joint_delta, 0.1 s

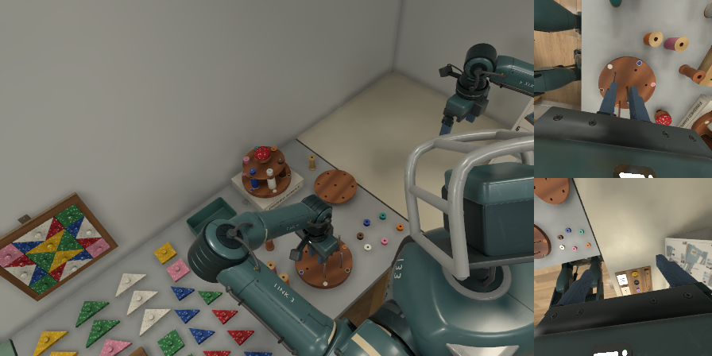R joints 31 103 -10 119 -70 103 -153, 302 -420 304, 0 0 -100, 0 -100 0, 110. L joints 118 15 -126 116 -74 55 -3, 355 45 131, 1 0 -100, 100 0 1, 22. Torso joints 378. Base. Camera -31 387 1089, 55 -33 -77, -63 -77 -12

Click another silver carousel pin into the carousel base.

R499499501500499500500500 L497543489433534531385500 B500500500
